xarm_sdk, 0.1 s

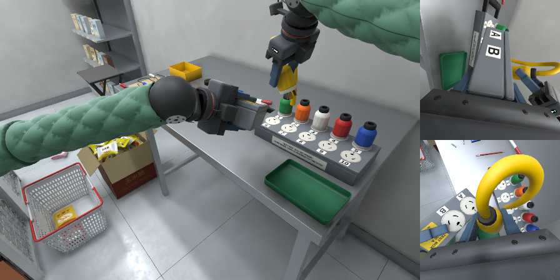R 777 -564 1145, 37 0 -93, 47 -86 19, 47. L 707 -457 1090, 43 -77 -47, 32 -36 88, 62. Camera 225 -347 1382, 80 -3 -60, -8 -99 -6
right.set_servo_cartesian([777.2, -563.6, 1145.5, 168.5, -18.8, 32.6])
right.set_gripper_position(366)
left.set_servo_cartesian([707.2, -457.2, 1089.6, 118.3, 5.1, 32.2])
left.set_gripper_position(478)

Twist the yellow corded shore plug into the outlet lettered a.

right.set_servo_cartesian([806.6, -553.0, 1168.2, 183.1, -22.4, 9.8])
right.set_gripper_position(290)
left.set_servo_cartesian([697.7, -465.3, 1097.7, 118.8, 7.7, 37.3])
left.set_gripper_position(401)
